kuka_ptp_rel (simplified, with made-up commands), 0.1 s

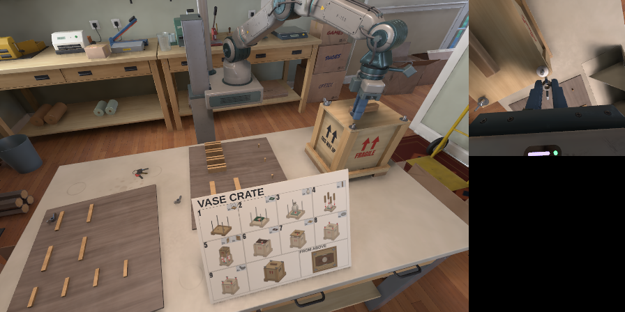R joints 68 51 0 52 -1 76 -45, 313 -620 317, -1 -1 -100, -39 -92 1, 16. Torso joints 606. Base. Camera -195 -1146 687, 15 74 -66, 98 -21 -3

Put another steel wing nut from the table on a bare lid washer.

PTP_REL {A1 0.08, A2 -0.08, A3 0.02, A4 0.12, A5 0.03, A6 -0.05, A7 -0.08}
GRIP(0.0)
SET_base({forward 7.4, left 0.0, turn_left 0.02})
